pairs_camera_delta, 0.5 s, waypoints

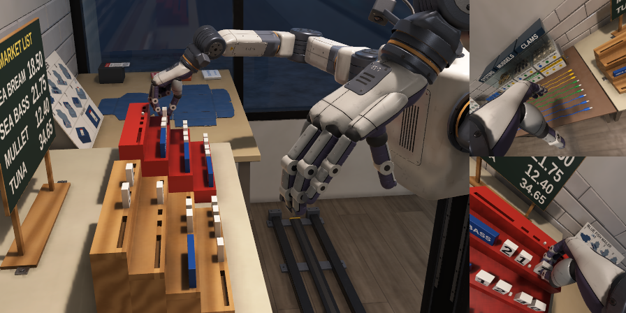R -192 -125 1474, -12 92 38, -99 -7 -15, 7, tips 15 35 124, 24 58 125, 6 58 125, -10 42 56, -22 42 51. L 113 32 577, 1 92 39, 95 -13 28, 96, tips 15 12 123, 21 -106 124, 4 -106 125, -13 -107 122, -28 -104 102. Camera 620, -1 -92 -39

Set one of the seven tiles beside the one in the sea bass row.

R: position x=+0 y=+11 z=+5 grip=-7 thumb thumb_x=+1 thumb_y=+15 thumb_z=-5 index index_x=-1 index_y=-7 index_z=-2 middle middle_x=+0 middle_y=-7 middle_z=-3 ring ring_x=+0 ring_y=+0 ring_z=+0 little little_x=+0 little_y=+0 little_z=+0
